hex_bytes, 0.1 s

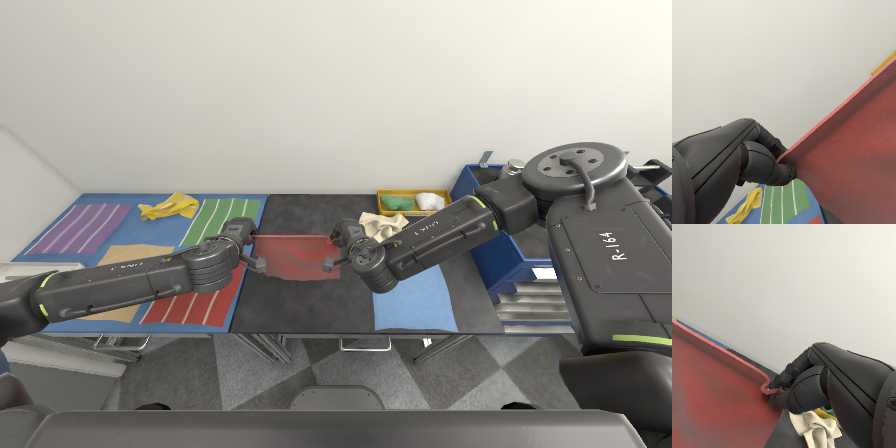R 0 473 346, -34 87 35, 0 -37 93, 0, tips 13 30 105, 22 40 105, 5 39 106, -9 36 47, -18 35 43. L -216 471 347, -5 93 38, 0 38 -93, 0, tips 12 -33 106, 20 -43 106, 4 -42 106, -8 -36 47, -18 -35 43. Base. Head 0 50. Camera 1526, 0 77 64, 100 0 0

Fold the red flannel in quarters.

7D8806869800800800FFF8008008008008008008008008008008008008008008008047FC873800800800FF1800800800800800800800800800800800800800800800800800800800800
